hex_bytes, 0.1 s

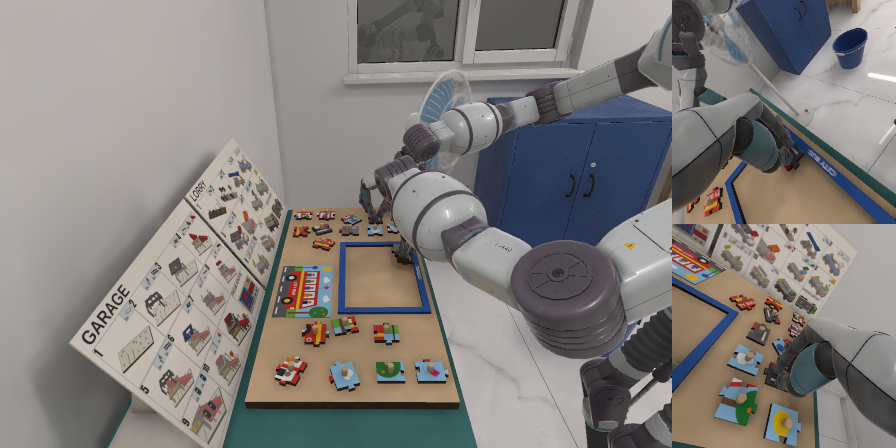R 105 602 1116, -3 100 1, -99 -3 14, 0, tips 22 46 153, 34 65 155, 9 67 155. L 164 593 889, -11 99 -9, -39 -12 -91, 1, tips 21 -47 153, 33 -68 154, 9 -68 154. Base. Camera 1451, -2 50 87, 100 3 0

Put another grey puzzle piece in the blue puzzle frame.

800800800800800800FFF8008008008008008008008008007F481B8188A48437FFFFF8147F17F7800800800800800800800800800
